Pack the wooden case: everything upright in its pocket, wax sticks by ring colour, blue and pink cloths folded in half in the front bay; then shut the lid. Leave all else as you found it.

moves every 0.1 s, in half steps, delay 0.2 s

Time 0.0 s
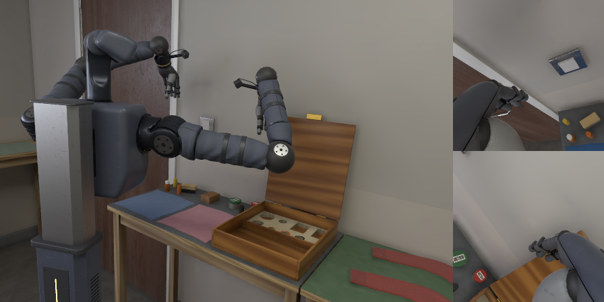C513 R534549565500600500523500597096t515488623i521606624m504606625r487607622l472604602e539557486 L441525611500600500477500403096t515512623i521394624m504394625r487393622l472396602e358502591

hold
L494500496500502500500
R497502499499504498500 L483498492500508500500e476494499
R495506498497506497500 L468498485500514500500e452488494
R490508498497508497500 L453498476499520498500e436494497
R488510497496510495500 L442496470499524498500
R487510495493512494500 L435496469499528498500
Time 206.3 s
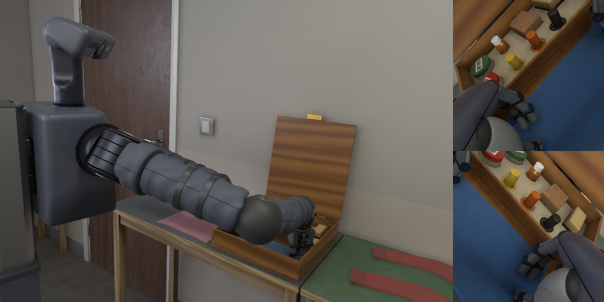C513 R559636490498600499535502594018t515530624i524563626m506563625r490540566l478539559e517568400 L520636518500600497423498436019t515470624i523436625m506437625r490460566l478461559e431574545

R507502510i500502500 L505502507
R507502510 L505500507
R507502510 L506500508m500498501
R506502508m500503501 L506500508
R506502508 L505500507m500499501
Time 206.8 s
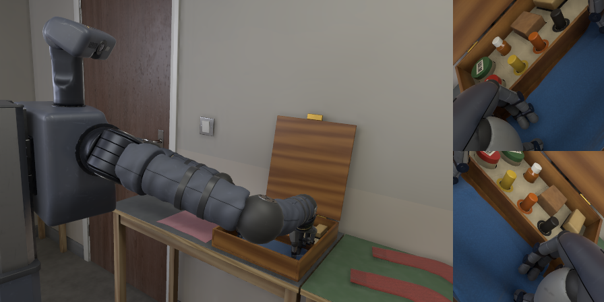C513 R561636493497600499535502594018t515530624i524564625m506563625r490540566l478539559e518569402 L521636520500600497423498436019t515470624i523436625m507436625r490460566l478461559e432574544

R505502507 L502502506
R504502505 L502502504
L501502502502500499500
hold
hold
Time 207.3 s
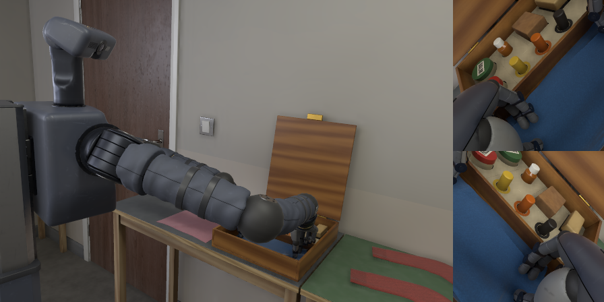C513 R562635494498600499535502594019t515530624i524564625m506564625r490540566l478539559e518569404 L522636521500600497423498436019t515470624i523436625m507436625r490460566l478461559e432573544

R502502504 L502500504
R504502505 L504500505
R505502507 L504502505
R505502507 L503502503
L502500504m499499500
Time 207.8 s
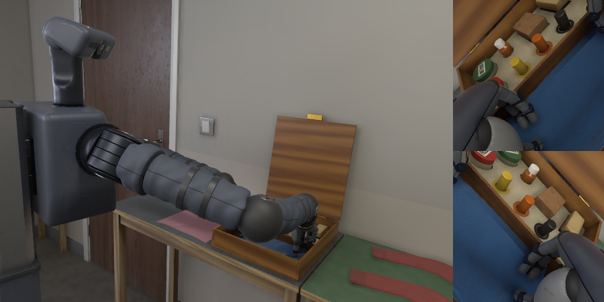C513 R563635495498600499535502594019t515530624i524564625m506564625r490540566l478539559e519569405 L523636522500600497423498436019t515470624i523436625m507436625r490460566l478461559e432573544

hold
hold
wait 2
R500494500 L500492500
R499484498 L499484498m501500500
R499476498m500501501 L499476498
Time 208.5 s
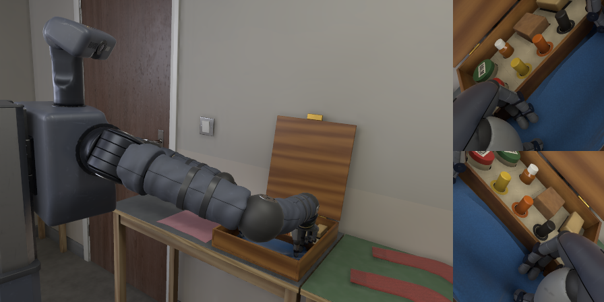C513 R563635495497600499535502594020t515530624i524564625m506565626r490540566l478539559e519569405 L523635522500600497423498436019t515470624i523436625m506436625r490460566l478461559e432573544

R497472497i500499500m500499500e503482492 L497474497
R497466497500502500500m500498499 L496468500497498499500
R497460497502504499500 L494462500497496497500
R494452496502506499500 L492452501495496493500
R492444497503508501500t500499500i500501500 L489446505494494492500t500501500
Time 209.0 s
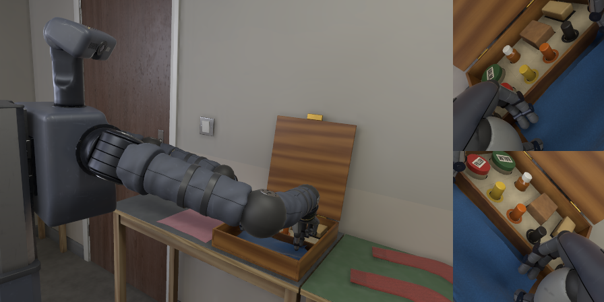C513 R562627494498600500536501593019t515530624i524563625m506564625r490540566l478539559e519565403 L522627522501600496424498435019t515470624i523436625m507436625r490460566l478461559e432569547

R486440504503508501500 L483442511494492492500
R476444510501510502500t500498500i500502500m500502500 L474446515492490492500t500502500i500498500m500499500
R459458526500510500500 L460458528492490492500e465478552
R445474540500510500500t500497500i500503500m500503500 L446472542494492492500t500503500i500497500m500497500e454478561
R437486551500508500500 L439486552495494493500
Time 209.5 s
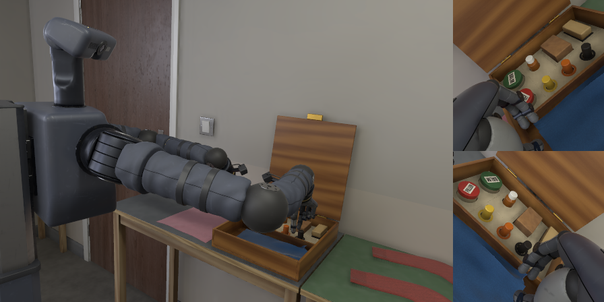C513 R557613497497600501544500590022t515528624i524565625m506566625r490540566l478539559e519561400 L516613525510599490429500429022t515472624i523434625m507435625r490460566l478461559e426563558

R434494554499508498500t500496500i500504500m500503500 L434494554496494495500t500503500i500497500m500496500
R433498552499508498500 L434498554498494496500
R433498552499508498500t500496500i500504500m500504500 L436498553498494496500t500503500i500497500m500497500
R434496554500508500500i500502500e509506553 L433498552497496497500t500503500m500498500
R434496554500508500500t500497500i500503500m500504500 L434496554496496495500t500504500i500496500m500497500
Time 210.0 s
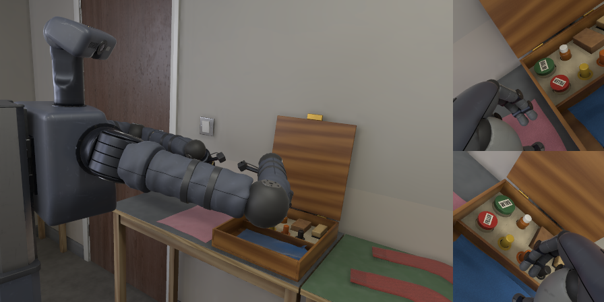C513 R539611511499600501551500586031t515524624i524570625m506570625r490540566l478539559e521563409 L499611540516598488434502425030t515475624i523431625m507430625r490460566l478461559e408562574

R434496554499508498500 L434496554498494494500
R433498552497508499500t500497500i500503500m500503500 L434498554498494496500t500504500i500497500m500496500
R435500551497506499500 L436500553497494497500i500498500
R437504551500506500500t500497500i500502500m500502500 L437504551497496497500i500498500
R442512547500506500500e494510563 L442512547498496496500
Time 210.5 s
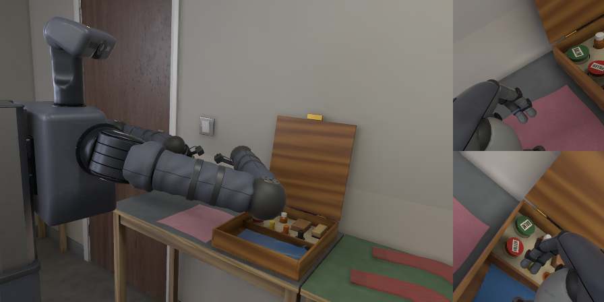C513 R521610526500600500557500582039t515520624i524574626m506574625r490540566l478539559e522566426 L481610555521597487438503422040t515480624i523426625m507426625r490460566l478461559e386562585

R445522540i500501500 L446522542t500501500i500499500m500499500
R452530536500502500500 L451530538499498498500
R457536531 L458534535
R462536527 L462538529
R466534523 L467536525
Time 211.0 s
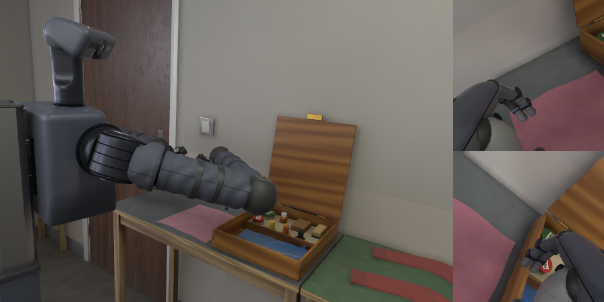C513 R507616537500600500560500580042t515518624i524575626m506576625r490540566l478539559e520571441 L467616567524596486440504420042t515482624i524425625m507424625r490460566l478461559e367564588

R475528517 L475528519
R483520511 L486520513
R492510506 L493510505
L498502501
hold
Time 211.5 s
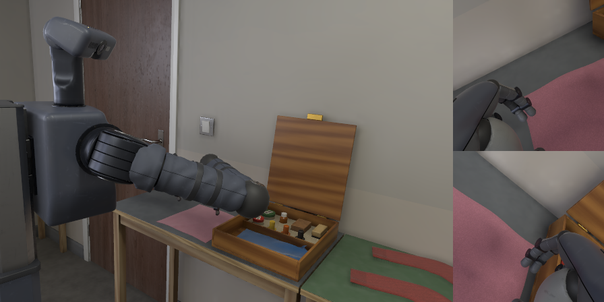C513 R501623542500600500560500580042t515518624i524575626m506576625r490540566l478539559e517575446 L461623571524596486440504420042t515482624i524425625m507424625r490460566l478461559e359566587

hold
R502510499 L501510497
R502522499 L501522497
R499530498 L501532497
R500532500 L501534497
R500534500e496510500 L501534497499500498500
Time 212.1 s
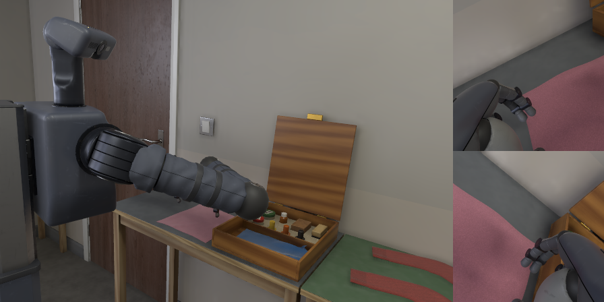C513 R501626541500600500560500580042t515518624i524575626m506576625r490540566l478539559e516577446 L461626571524596486440504420042t515482624i524425625m507424625r490460566l478461559e360568587

R499534498e496510500 L500532496
R499528498e496510500 L499528498
R500522500 L500524500
R500518500 L500518500
R499516498 L500514500
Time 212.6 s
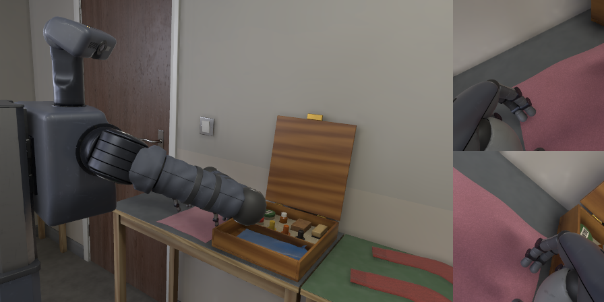C513 R501635541500600500560500580042t515518624i524575626m506576625r490540566l478539559e515580446 L462635570525596486440504420042t515482624i524425625m507424625r490460566l478461559e361572586

R500512500 L500512500
R500510500 L500512500
hold
R498502501
hold
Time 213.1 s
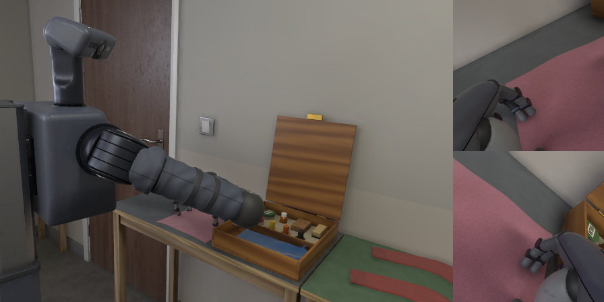C513 R501638541500600500560500580042t515518624i524575626m506576625r490540566l478539559e515582445 L462638570525596486440504420042t515482624i524425625m507424625r490460566l478461559e361574585

Lm499500500
Rt500501500i500499500
R499502498500500500500t501507499i500496499m500497499 L499502498t501493499i500503499m500503499r500500499
R497502497t501514498i499493499m500494499r500500497l501500498 L498502496t501485498i500507499m500507499r500500497l501499498
R496502495t502522495i499489498m500489497 L496502495t502476495i499511498m500511497
R498500496t502525492i499487497m500487496r500500497l501500497 L496502495t502475493i499513498m499513497r500500497l501499497
R498500496t502518494i499488497m500489497r500500497 L496500495t502482494i499511498m499511497r500500497
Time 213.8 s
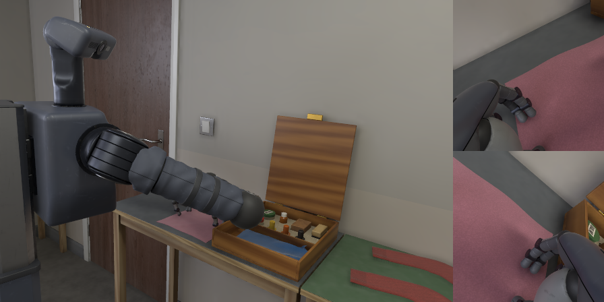C513 R500639541500600500560500580029t516527623i523571625m506572624r490540564l479539558e514582445 L461638570525596486440504420029t515473623i524429624m506428624r490460564l479461558e361574585

R498500496t500505499i500494499m500495500r500500497l501500498 Lt500495499i500506499m500506499r500500497l500500498
R498500494t498480507i501507503m500507504r500501504l500500503 L498500496t498520507i501493503m501494504r500501503l500500502
Rt498482507m500507504r500500505 L498500496t498518507i501492503m501493504r500500505l500501504
R498498496t498485505i501505503r500500502l500499502 L496500495t499515505i501494502m500495503r500500502l500500502
R498500496t499497501i501500501m500499501r500500501l500500501 L497500497t500501501i500499500r500499502l500501502
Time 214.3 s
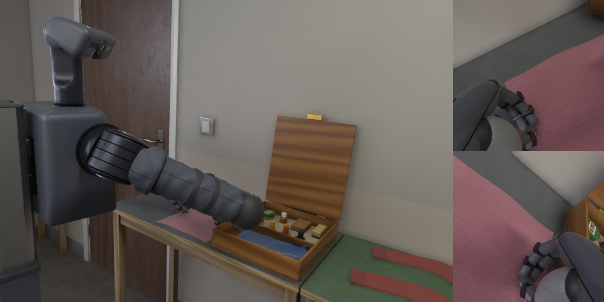C513 R500639540500600500560500580012t516536622i523563624m506564624r491540563l479539557e515582444 L461639569525596486440504420011t516463622i523437624m506438623r490460563l479460557e360574585

R497502497t500506500i500499500m500498500 L498502496t500501500i500502500m500500501l500500501
R497502497t501513497i499496498m500495498r499501499l500501499 L498502496t500498500i500504500m500503501
R496502495t502519494i499492497m500492497r500500497l500500497 L496502495t500494499i500502500m500502500
Rt503522491i499488496m499489495r500500497 L495504493t501485496i499505498m500506497r500500498l500500498
R498500496t502518492m499491496r500500497l501500498 L497504493t502476492i499509497m499512495r500500497l501500497
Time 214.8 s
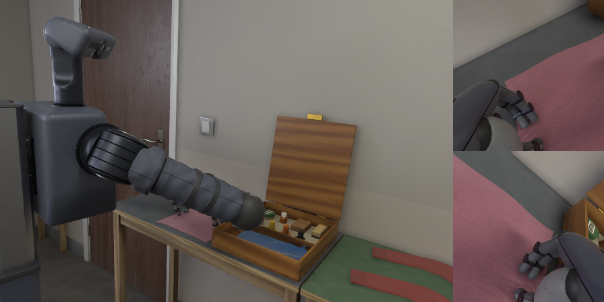C513 R499639539500600500560500580011t515537623i523563624m506563624r490540564l479540558e515583444 L460638568525596486440504420019t515470624i524436625m506435626r490459566l479461560e360574585

R498498496t501508497i499495499m500496499r500500497l501501498 L498502494t502479492i499509497
R498498496t498486506i501502502m501503504r500500504l500500504 L498500496i499507498m500507497r500500497l501499497
R497498497t498487506m501502504 L497500497t499512505i501497502m501497503r500500503l500500502
R496500495i501500502m500501503 L496500495i501499502m501499503
R496500495t500500502i500498501m500497501l500500501 Lt499508505i501501502
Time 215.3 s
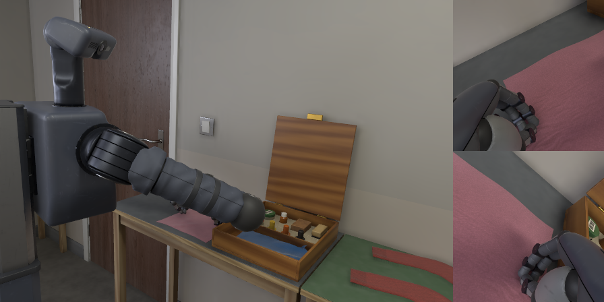C513 R498639538500600500560500580000t516544621i523558624m506557624r490540563l479539557e515583443 L459639567525596486440504420000t516450619i523442624m506444622r491460562l479460556e359574585

Rt500504500i500496500m500495500 L498500496t499500502i500504501m500502502
R498502496t500505500i500494500m500494500 L498502494t500496500i500506500m500503501
R498502496t500505500i500494500m500494500 Lt500494500i500507500m500504501
Rt500504500i500494500m500494500 Lt500495500i500507499m500506500
Rt500504500i500494499m500498499 Lt500496500i500507498m500506499
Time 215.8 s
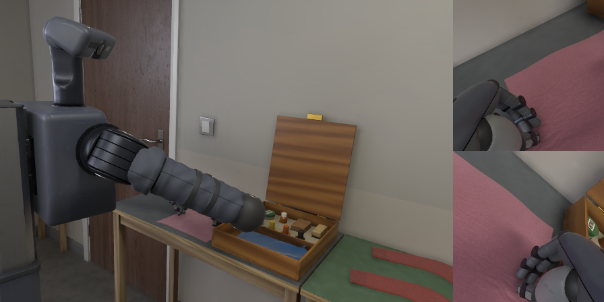C513 R498638537500600500560500580000t515542624i524555626m507554626r490540566l479539560e515583442 L458638566525596486440504420000t515458624i524445626m507444626r491460566l479461559e359574585

Rt500505499i499496499m499496498 Li499506498m500507499
Rt501513495i498493497m499491495r500500499l500500498 Lt500496499m499508499
Rt503523489i496489495m498486493r500500497l501500497 Li499503499m499506499
Rt504528486i495486494m498483491 Lt501484495i497506498m499507496r499500499l500500499
Rr500500497l501501497 Lt503474490i496511496m498512493r500500497l500500497
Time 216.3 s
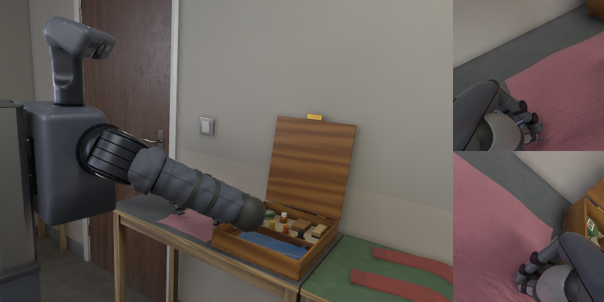C513 R498638537500600500560500580000t515544624i524550625m506552626r490540565l479539559e515583442 L458638567525596486440505420000t515457625i525450626m507447627r491460566l479461559e359574585

Rm501488493r500500497 Lt504467485i495515493m498516490r500500497
Ri501483492l500500498 Lr500500497
Ri502482492r500500497l500500498 Lt505471486r500500497l501499498
Rl500500498 Lr500500497l501499498
Rr500500497l500501498 Lm499516491r500500497l501499498
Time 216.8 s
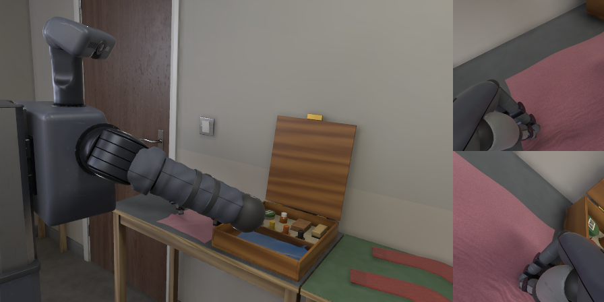C513 R497638537500600500560500580000t515547624i518554626m507548625r491540561l479540555e515583442 L458638566525596486440504420000t511453624i518449626m506447626r490460563l479461556e359574585

Rr499501498l500501498 Lr500500497l500500498
Rr499501498 Ll500500498
Rl500501499 Lr500499497l500500498
Rr500501499l500501499 Ll500499498
hold
Rr500502499 Lr499499499
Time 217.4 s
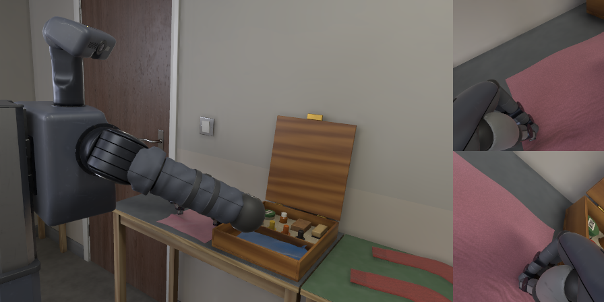C513 R497638537500600500560500580000t515547624i518554626m507548625r490541557l478541552e515583442 L458638566525596486440504420000t511453624i518449626m506447626r490459558l479460552e359574585

Ll500499499
Lr499499499
Lr500498499
hold
Lr500499500
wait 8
R503498501 L501502497499500503500
R503494501501500502500 L502498499500500506500
R503490503502500504500 L502492499500500506500
R501486502 L503488501500500506500
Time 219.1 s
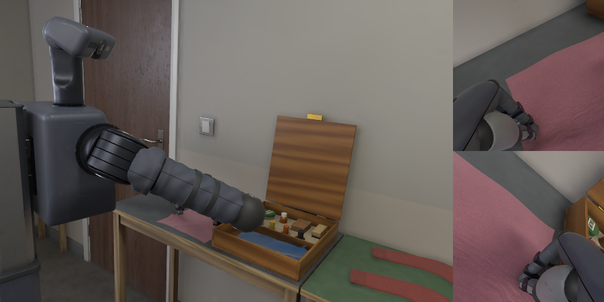C513 R497638537500600500560500580000t515547624i518554626m507548625r490543556l478542551e515583442 L458638566524596486440503420000t511453624i518449626m506447626r490457556l478458551e360574585

R501486502501500502500 L501486502502500506500
R501490502500500504500 L501490502502500506500t507471486m499516491
R501496502t503516491i503488495m498494495r500499502l500499501 L502494499t506480491i502513495m499511493r500501502l500501501
Rt501500497i505498498m499504499r500499504l500499502 Lt504501499i505501499m500501497r500501504l501502505
Rt500487500i504507500m499512501r500498508l501498507 Lt503513500i505492500m500494499r500504507l501502508
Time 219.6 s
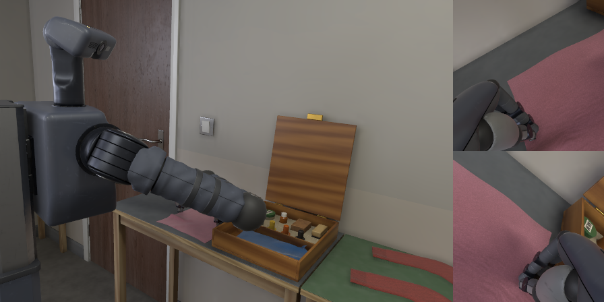C513 R498635537496600501560502580000t515547624i518554626m507548625r490543556l478542551e516581442 L458635566518597487440501420000t511453624i518449626m506447627r490457556l478458551e362572586

Rt499485501i502508500m500512502 Lt502513500i503489502m501493501r500502507l501502506
Rt499487502 Li502491501m500494501r500501505l500501504
R500500500t500495501i501502500m500503501r500500502l500499502 Li501497500m500498500r500499503
Rm501500500r500500502 Lr500500502l500500501
Rt500496501i499504500m501504500l500500501 Lt500504500i500497499m501497500
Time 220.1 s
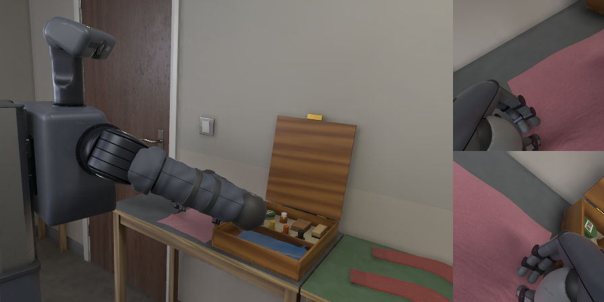C513 R498635538496600501560502580012t514534623i524561626m505560626r490540564l479540558e515581442 L459635566518597487440501420011t514466624i524440627m505440626r490460565l479461559e362572586

Li500496500m501496500
Ri500503500 Lt501503501i499497500
Rm500501500
Rt501497500i500503499m501503499 Lt501504501i500497500m500496500
Rt501496500m501504499 Lt500505500i500496500m500495500
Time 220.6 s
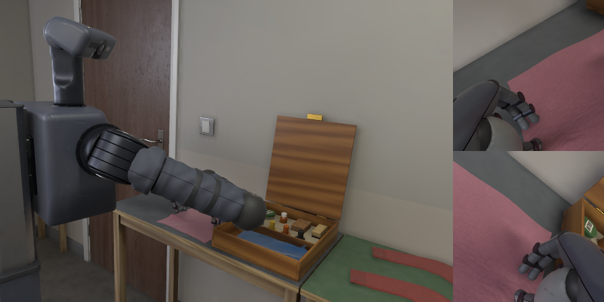C513 R498635538496600501560502580020t514530624i524564626m506564626r490540566l479539559e516581442 L459635566518597487440501420018t515470625i524436626m506436626r490460566l478461559e362572586

Ri500503500 Lm500496500
hold
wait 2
Rt500496500i500504500m500504500 Lt500502500i500497500m500498500
Rt500495500i500505500 Lt500504500i500495500m500496500
Lm500496500
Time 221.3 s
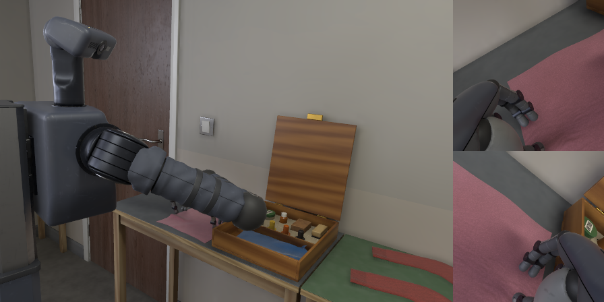C513 R498635538496600501560502580028t515526624i524568625m507568625r490540566l479539559e516581442 L459635566518597487440501420028t515475625i524432626m506432626r490460566l478461559e362572586

hold
hold
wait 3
Rt500496500i500504500m500505500 Lt500503500i500498500m500498500
Lt500505500i500495500m500495500
Rt500496500
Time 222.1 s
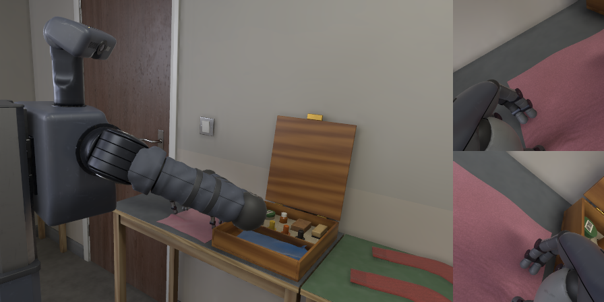C513 R498635538496600501560502580038t515520624i524574625m507573625r490540566l479539559e516581442 L459635566518597487440501420037t515479625i524427626m506427626r490460566l478461559e362572586

hold
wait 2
Rt500496500i499504500m500504500 Lt501503500i500498500m500498500
Rt500495500i499505500m500505500 Lt501505500i500496500m500496500
hold
Ri500502500
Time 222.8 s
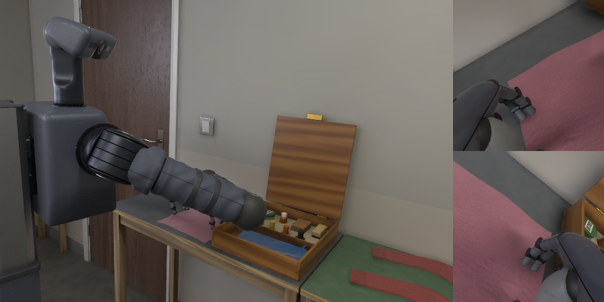C513 R498635538496600501560502580049t515515624i524579625m507579625r490540566l479539559e516581442 L459635566518597487440501420048t515485625i524422626m507421626r490460566l478461559e362572586

hold
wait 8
R500504500 L500504500
R500508500 L500508500
R500510500 L500510500
R500510500 L500510500
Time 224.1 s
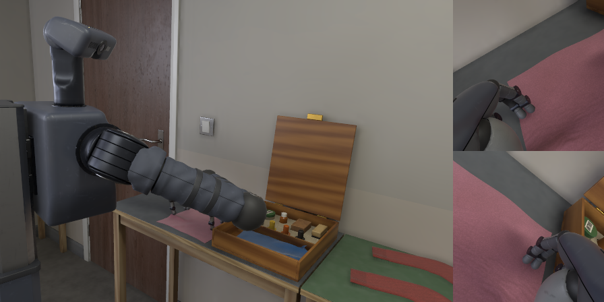C513 R498636538496600501560502580055t515512624i523582625m507582625r490540566l479539559e515582442 L459636566518597487440501420054t515488625i524419626m507419626r490460566l478461559e362572585

R500510500 L500510500
R500508500 L498510501
R500506500 L498508501
R500506500 L500506500
hold
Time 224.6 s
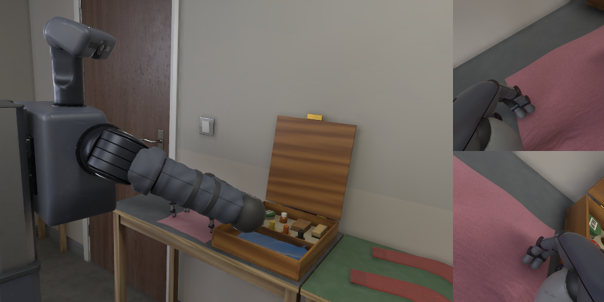C513 R498638538496600501560502580055t515512624i523582625m507582625r490540566l479539559e515583442 L459638566518597487440501420054t515488625i524419626m507419626r490460566l478461559e362574585

R499504498500500500500 Lm500499500
Rm499501501e503494501
R500504500 Lm499499500
hold
hold
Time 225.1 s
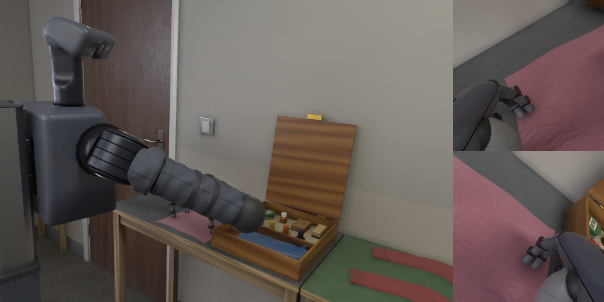C513 R498638538497600502560501580055t515512624i523582625m506582625r490540566l479539559e515582442 L459638566519597488440502420054t515488625i524419626m507419625r490460566l478461559e362574585

L498504501498498501500
Rt500501500 L498502501496498502500
Rt501506500i500497500m500498500r500500499 Lt500493499i500503499m500503500r500500499
Rt500504500m500497500r500499500 Lt501485498i499507499m500507499r500500497l501500498
R502504499496500502500t500506500i500497500r500500499 Lt501476495i499512498m500512498
Rt501513498i500493499m500492499r500500497l500500498 L500504500t502474494i499514498m499516497r500500497l501500497
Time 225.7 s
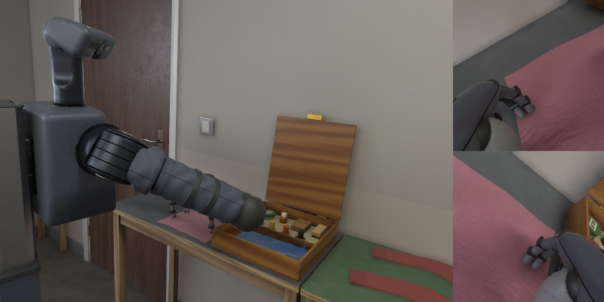C513 R498638538497600502560501580051t515514624i523580626m506581625r490540566l479539559e515582442 L459638566518597487440500420050t515485624i524421625m506418625r490460566l479461559e362574585

Rt500499500i500499500m500499501r500500501l501500500 Lt501483496i500511498r500500497
R498504496t500506500i500495500m500495500r500500499l500500499 Lt500495499i500506499m500508499l500500498
Rt499497501i500498500m500498501r500500502l500500501 Lt499505503i500499501m500501501r500500499l501500500
Rt500503500m500498500 Lt498514504i501495502m500497502r500500502l500500502
Rt501512498i500494499m500492499r500500499l500500499 Lt498518504i501492502m500494503r500499504l500501502
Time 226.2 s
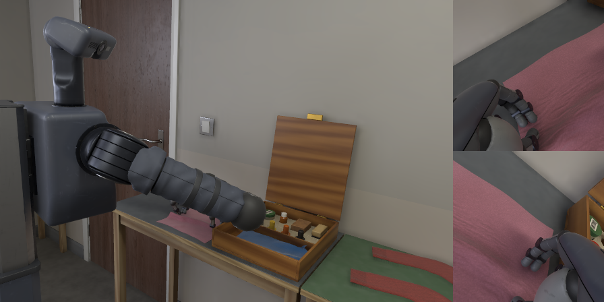C513 R498638538497600501560502580040t515522624i524575625m506579625r490540565l479539558e515582442 L459639566518597486440500420009t517459619i523436623m506434622r490460561l479461556e362574585

Rt500502500i500496500m500495500r500500501l501500501 Lt499512503i501496501m500496503l500500502
Lm501495503r500500502l500500502
R499504498499500503500t499497501i500498501m500496501r500500501 Lt500500501i500502500m501498502r500500502
Rt500504500i500499500m500497500l500500499 Lt501493499m500499501r500500501
Rt500501500i500498500l499500500 Lt501488497i499505499m500502500r500500497l500499498
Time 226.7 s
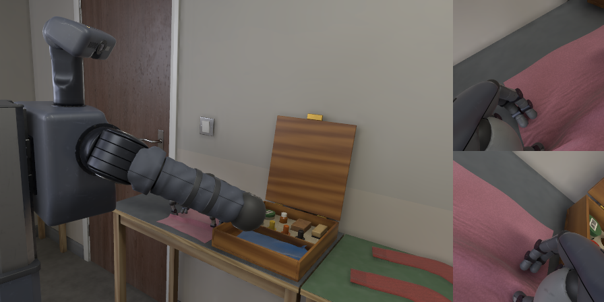C513 R498638538497600501560502580033t515525624i523570625m507576625r490540566l479539560e515582442 L458638566518597486440500420029t515476624i524430625m506433624r490460565l479461559e362574585

Rt500504499i500497499m500496499l500500499 Lt501487497i499505499m500503500l501500497
Rt501512497i499492499m499492498r500500498l500500498 Lt500494499i500503500m500501500l501499497
Rt500501500i500499500m499499500r500501500l501500500 Lt499509502i501498501m500497501r500500502l500500502
Rt500507498i500497499m500495499r500500499l500500499 Lm500496502l500500502
Rt500503500r500500497l501500497 Lm500495502
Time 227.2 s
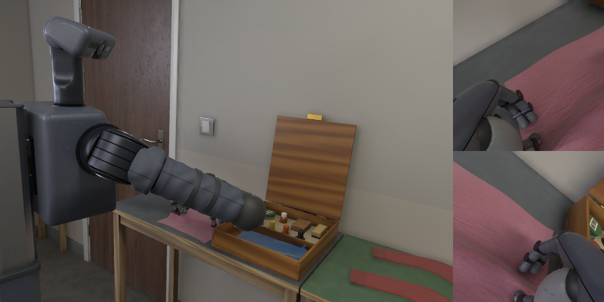C513 R498638538496600500560502580020t516533623i523564625m506572624r490540565l479539558e515582442 L459639566518597487440500420013t516464622i523435625m506435624r491460563l479461556e362574585

Rt500503500i500498500l501500497 Li500499500m500495502r500500501l500500501
Rm500498500r500500497 Ll500500501
Rt500498501i500500501r500500497l500500498 Lm501495502
Rt500498501
Rt500499500r500501498l500501499 Lt500502500i500498500m501492503
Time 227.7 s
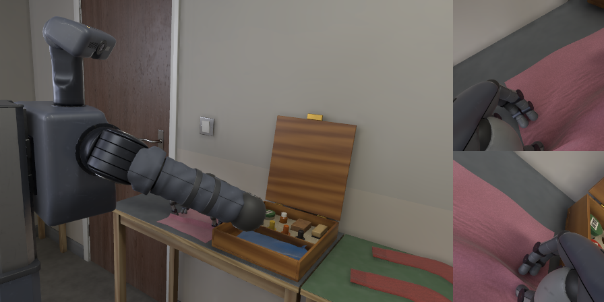C513 R498638538496600500560502580017t516535623i523563625m507571624r490540562l479539556e515582442 L458638566518597487440500420026t515474624i524432625m506434624r491460566l479461559e362574585

Rt500499500 L503502501m500491503
Rt500499500r499501501l500501501 L503502503t500504500i500497500m500489503
Rt500498500l500500502 Lm500488502
Rr500500502 L504504505t500504500i500497500m500487502
Rt500500501 Lm500487502
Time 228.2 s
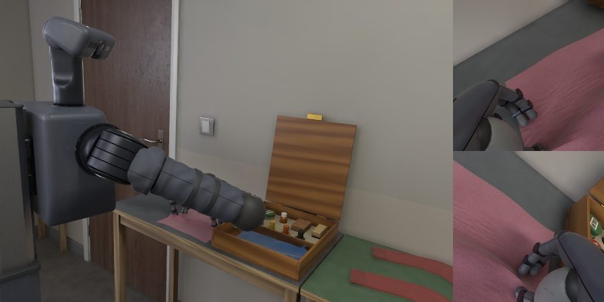C513 R498638538496600500560502580019t515533623i523563625m507571624r490541561l479540555e515582442 L459638566518597486440500420031t515476624i524429625m506431625r491460566l479461559e362573585

Rt500502500i500499500m500497500 L502504506t501506501i500496500m500486502
Rt500504499m500496500r500501499l500500499 L502504506t501507501m500485502
Rt500507498i500497499m499495499r500501498l500500498 L502504506t501509500i500497500m500487501
R500504500498500501500t501511496i499495498m499492498r500500497 L504504505t500509500i500498500
Rt501511496i499495498r500500497l501501498 Lt500510500i500497500m500488501
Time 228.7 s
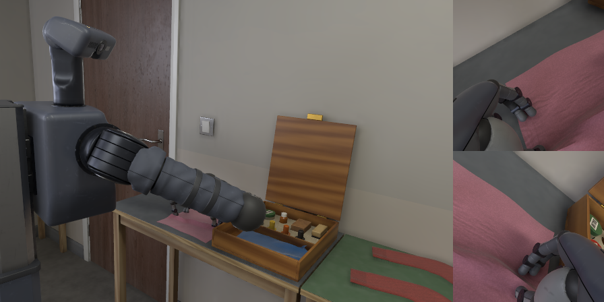C513 R498638538496600500560502580015t515536623i523561625m507570625r490542561l478540555e515582442 L459638567518597486440500420041t515480624i524425625m506423625r491460566l479461559e363573585

Rt501506498l501501498 L502504504t499509500
Rt500502500i500499500r500501498l500501498 L502504504t499510500i500497500m500488501
Rt500500501m500498500r499501498 L502504506
Rt500498501m500500501l500501499 L504504505t500501500i500497500m500490501
Rt499497501i500500501r499501499 L504504505t500498500m500492501
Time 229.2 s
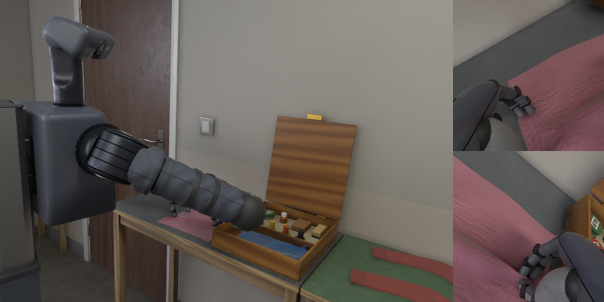C513 R498639537496600500560503580003t516543621i523559624m506564623r490542557l478541552e515582442 L460638568518597486440500420058t515491624i524421625m506416625r491460566l479461559e363573585

Rt499495502i501501501m500502501 L504504505t500497500i500498500
Rt499495502r500500501l500499501
Rm500502501r500499503l501499502 L502504504t500495500i500503500m500500501
Rt500497501r500499504l501498503 Lt501491500i499505500m500505500r500500498l500500498
Rr500499504l501499503 Lt501489499i499506499m500506499r500500497l501500497
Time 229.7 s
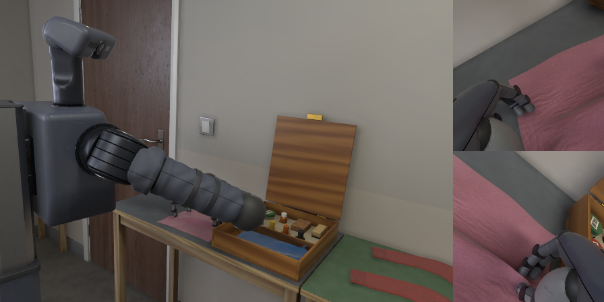C513 R498639537496600500560503580009t515538623i523558624m506564624r490542558l478541552e515582442 L460638568518597487440500420057t515488624i524419625m506414625r491460566l479461559e363573585

Ri500502501r500499503l500499503 L500502500t500494500i500504500
Rt500498500r500499503 L499496498m500505500r500500497l501499498
Rl500500502 L500490496502500499500t499501500i500502500r499500497l500500498
Rt500498501r500500502l501500502 L499490492t500505500i500497500m500502501r499500500l500500501
L497496488t500509500i500493500m500497500r500500502
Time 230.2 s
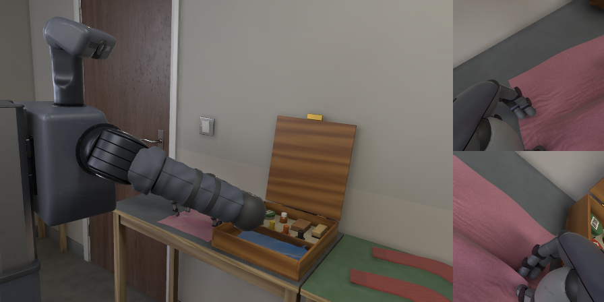C513 R498639538496600500560503580010t515536624i523558624m506564624r490540563l478540557e515582442 L460637568518597487440501420041t515479624i524425625m507421625r490460561l479460555e363573585

L495500489m500497500r500501503
Rr500500501 Lr500500502l500500502
Lr500500502
Ll500500502
R500500500 Lr500500502
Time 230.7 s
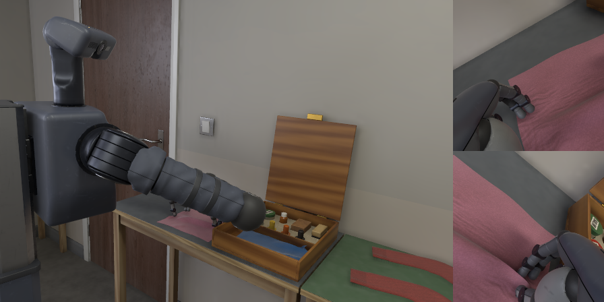C513 R498638538496600500560503580011t515536624i523558625m506565624r490541565l479540558e515582442 L459637566519597487440501420055t515488624i524419625m507418625r490460565l479461559e363573585

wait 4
L499502498
L498506494
L498508494
L499508498
L501506502
